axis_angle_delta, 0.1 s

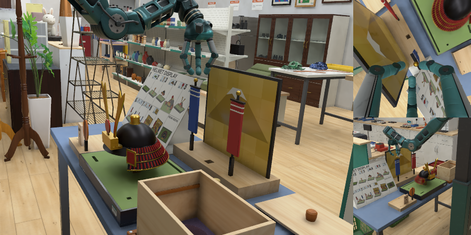R 597 -29 1072, -2 -17 -98, -48 87 -14, 36, tips 0 -26 153, 23 13 152, -22 13 153. Base. Camera -27 -951 1208, 49 83 -26, 86 -50 5

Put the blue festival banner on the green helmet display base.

position: -0.1 0.0 0.1; rotation: 0.10 -0.98 0.19 0.4; thumb: 0.0 0.0 0.0; index: 0.0 0.0 0.0; middle: 0.0 0.0 0.0
